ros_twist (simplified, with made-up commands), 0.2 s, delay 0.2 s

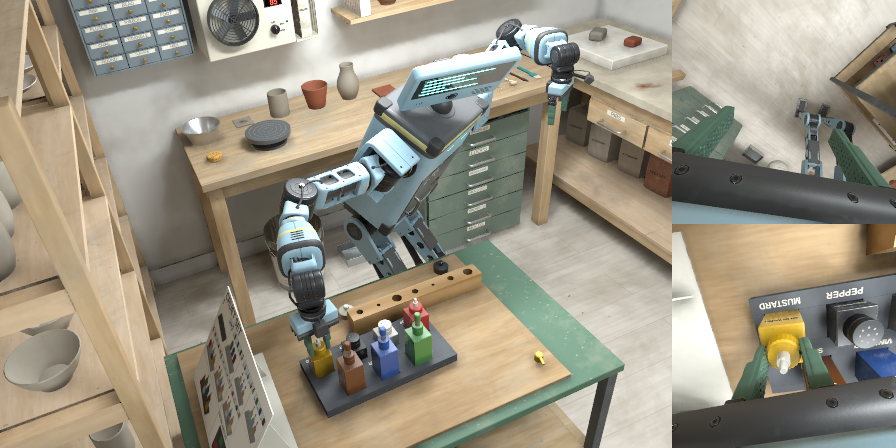R 209 -796 117, -1 1 -100, 42 91 0, 36. L 368 364 278, 0 0 -100, 0 -100 0, 110. Base. Camera 966 -1540 1238, -54 62 -58, 80 60 -10

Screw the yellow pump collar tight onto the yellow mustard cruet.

right_twist: {linear: {x: 0.005, y: 0.000, z: 0.000}, angular: {x: 0.01, y: 0.00, z: -0.03}}
right_gripper: {position: 0.046}
left_twist: {linear: {x: 0.000, y: 0.000, z: 0.000}, angular: {x: 0.00, y: 0.00, z: 0.00}}
left_gripper: {position: 0.110}
cmd_vel: {linear: {x: 0.000, y: 0.000}, angular: {z: 0.00}}
